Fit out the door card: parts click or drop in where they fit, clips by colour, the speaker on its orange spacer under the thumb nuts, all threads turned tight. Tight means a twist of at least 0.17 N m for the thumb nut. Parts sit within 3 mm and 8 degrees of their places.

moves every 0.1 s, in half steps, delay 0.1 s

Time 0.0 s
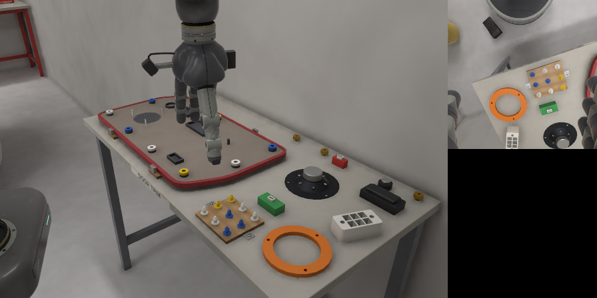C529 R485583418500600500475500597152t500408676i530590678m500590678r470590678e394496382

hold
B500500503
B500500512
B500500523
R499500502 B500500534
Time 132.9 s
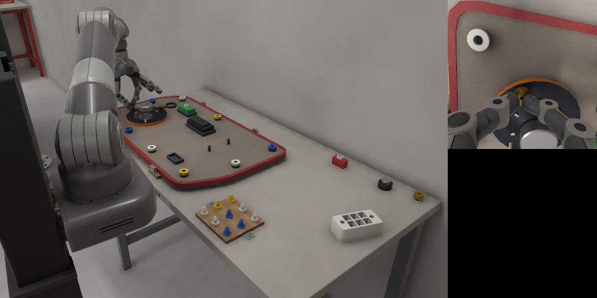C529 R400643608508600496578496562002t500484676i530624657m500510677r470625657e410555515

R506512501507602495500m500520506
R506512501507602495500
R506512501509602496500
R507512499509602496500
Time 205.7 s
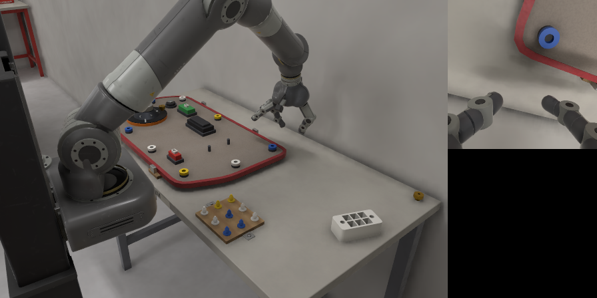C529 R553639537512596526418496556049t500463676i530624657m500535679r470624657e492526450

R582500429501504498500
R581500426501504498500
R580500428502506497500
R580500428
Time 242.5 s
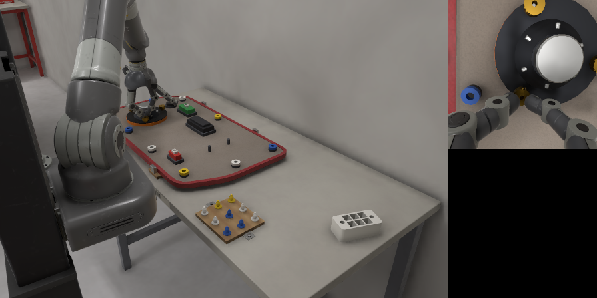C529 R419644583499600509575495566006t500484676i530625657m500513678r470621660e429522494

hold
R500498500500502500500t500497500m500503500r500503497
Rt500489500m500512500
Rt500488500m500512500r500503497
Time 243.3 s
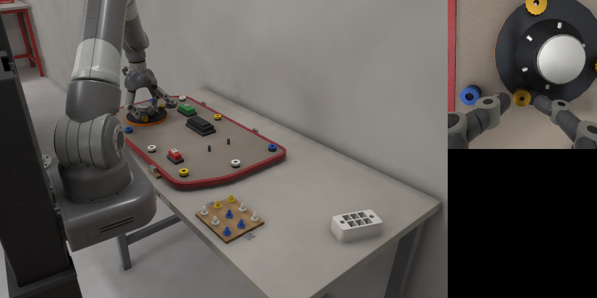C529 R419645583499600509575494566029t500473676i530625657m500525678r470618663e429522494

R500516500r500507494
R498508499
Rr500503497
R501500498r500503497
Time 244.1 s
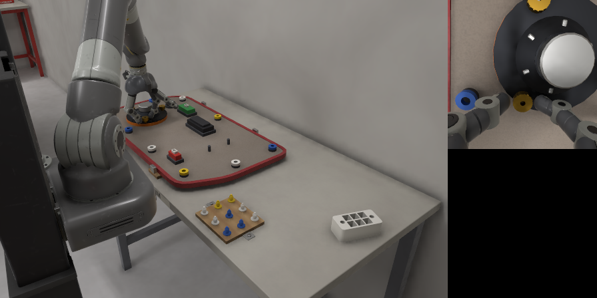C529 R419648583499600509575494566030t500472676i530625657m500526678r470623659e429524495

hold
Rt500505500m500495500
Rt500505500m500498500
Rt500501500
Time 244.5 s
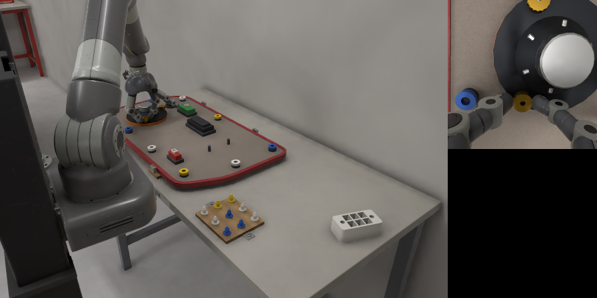C529 R419648583499600509575494566022t500477676i530625657m500522679r470625657e429524495

Rt500509496i500497503m500484494r500497503
Rt500518492i500493506m500470486r500493506
Rt500525489i500493506m500461480
R500498500t500524489i500492506m500463481r500492506
Ri500492506m500463481r500492506
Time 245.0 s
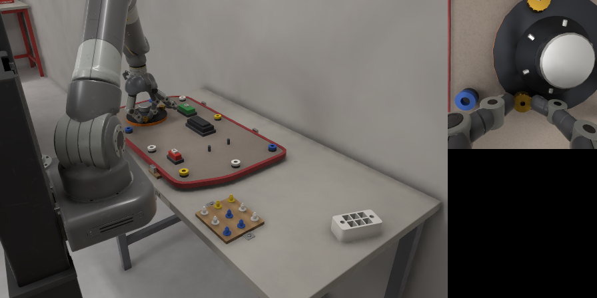C529 R419648583499600509575494566017t500479675i530618662m500520677r470619662e429524495

R500498500499520502500i500492506r500492506
R500498500499558506500i500492505r500492505
R500498500501582507500i500492505r500492505
R500498500501588507500i500492505r500492505
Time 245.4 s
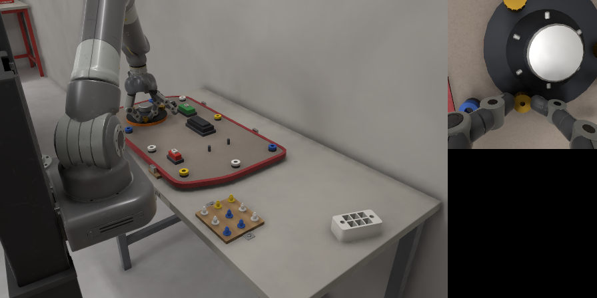C529 R419648583499600508591497542017t500479675i530609669m500519677r470609669e427524496

R500498500498588508500i500492505r500492505
R500498500498588508500r500492504
R501498503501588507500
R501496505501588507500
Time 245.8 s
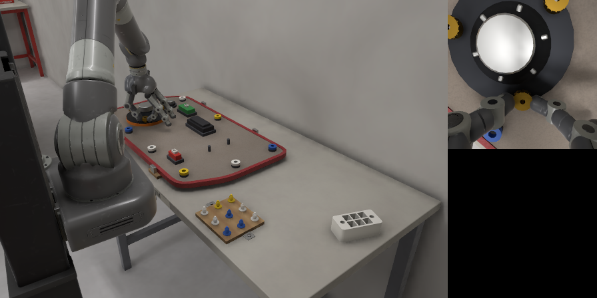C529 R419648582499600508597503475017t500479675i530600674m500519677r470599675e420524495

R501498503501566507500m500465482r500496501
R500498500501530503500
R500498500500508500500
hold
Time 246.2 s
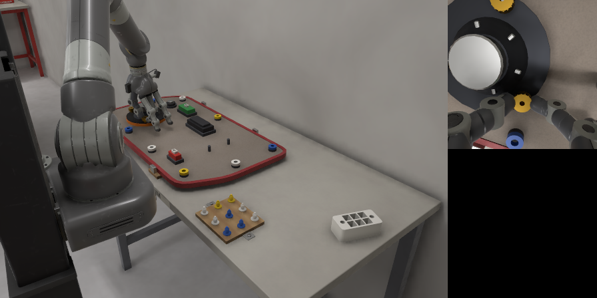C529 R419648583499600508580506440017t500479675i530600675m500519677r470594676e416524495

hold
Rt500512495m500481492
R500498500500494500500t500501500m500499500
R500498500501458498500t500498500m500501500
R500498500501420494500t500497500m500502500
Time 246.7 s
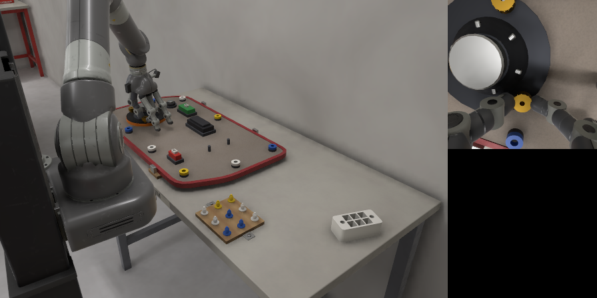C529 R419648583499600508582505442018t500478675i530600675m500520678r470594676e416524495

R501500498500402491500t500496500m500503500
R500500500500406491500i500502499r500502499
R500500500500442496500
Ri500508495m500501500r500510495
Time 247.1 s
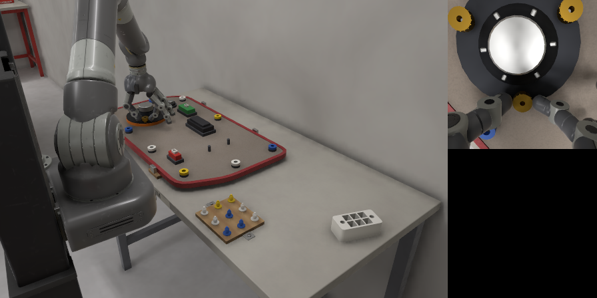C529 R419648583500600509600500507026t500474676i530600675m500523678r470594676e422524495

R501500498500498500500t500499500i500513492m500501500r500515492
Rt500499500i500514491m500501500r500521488
R500500500t500504500i500518486m500496500r500522485
Rm500495500
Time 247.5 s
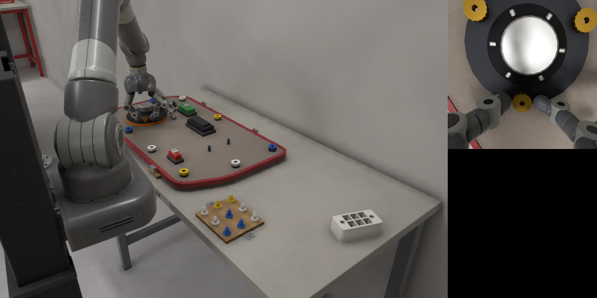C529 R419648583500600509599499516028t500473676i530612667m500524678r470609668e423524495

hold
Rt500504500m500495500
Rt500504499i500503497m500492498r500500501
Rt500513495i500499500m500478491r500494505
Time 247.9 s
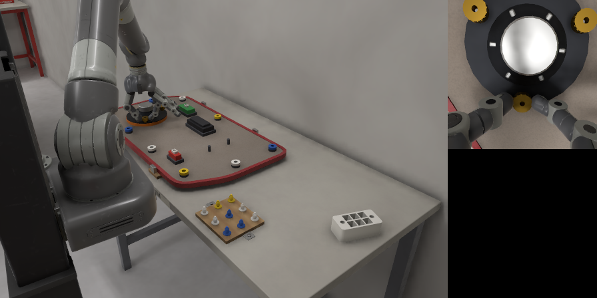C529 R419648583500600509599499515021t500477676i530622660m500521678r470624657e423524495

Rt500522490i500496504m500466482r500493506
Rt500524489i500493505m500464480r500490508
Rt500525489i500494505m500464481r500494505
Ri500492506r500495503
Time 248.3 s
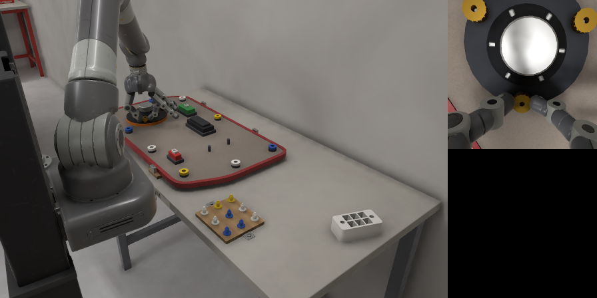C529 R419648583500600508599499515017t500478675i530616664m500519677r470614666e423524496

R499498497499506502500i500492505r500497502
R499498497500534504500i500495504
R499498497499564506500r500494503
R501498498499576506500i500496502m500463481r500496502
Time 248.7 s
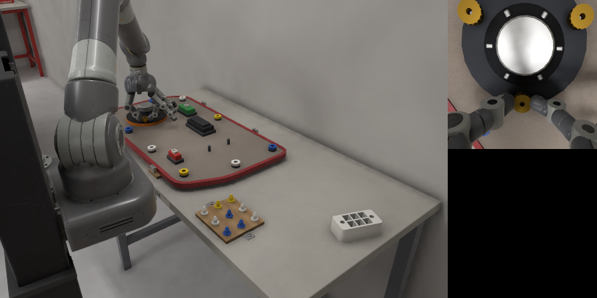C529 R419648583499600508600501504017t500479675i530607671m500519677r470609669e422524495

R500498500499572506500i500498501r500496502e485500498
R499498497500546504500i500498501r500494503
Ri500497502
hold
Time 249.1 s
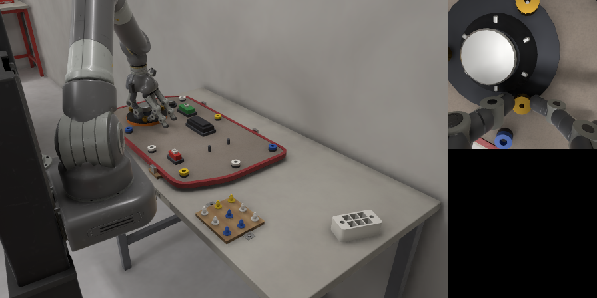C529 R419648584499600509591504458017t500478675i530604672m500518677r470603672e419524496

Ri500497501m500464481r500496502
R497500494499504502500i500500499r500496502
R495500493499522502500i500500499
R495500493500538504500i500496501
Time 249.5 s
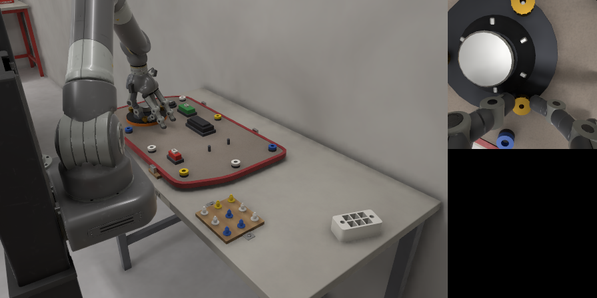C529 R419648584499600509590505456016t500479675i530601674m500518677r470597675e419524496

R495500493500528504500i500494503r500498500
hold
hold
Rt500518492m500472487
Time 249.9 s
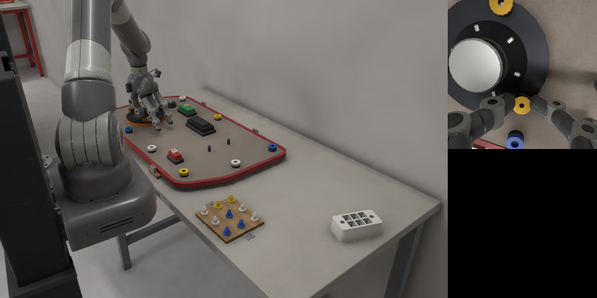C529 R419648584499600509580506440017t500479675i530596676m500519677r470594676e417524495

R496500495500494500500t500506498i500501500m500490497
R496500495499456497500t500499500i500501499m500501500
R496500495499416493500t500498500i500501499m500502500
R498500496500398491500t500497500m500502500
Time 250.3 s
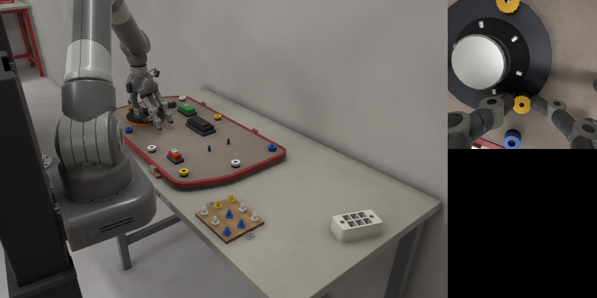C529 R419648583499600509587505452020t500477676i530596676m500520678r470594676e418524495

R500500500502402492500t500497500m500502500
R502500501500440496500t500498500
hold
Rt500499500i500513493m500502500r500512494
